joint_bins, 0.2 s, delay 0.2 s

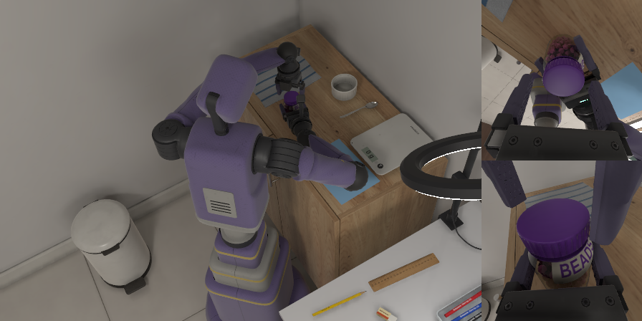R joints 31 50 -59 114 140 25 89, 427 -77 74, 86 50 -14, 50 -86 0, 58. L joints 95 -9 -81 51 83 -97 -128, 418 -80 139, 0 0 -100, -14 -99 0, 68. Torso joints 315. Camera -768 -455 1463, 54 27 -80, 29 -95 -13

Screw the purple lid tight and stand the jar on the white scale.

103 144 156 129 106 115 153 181 135 154 137 151 134 114 127 254 128
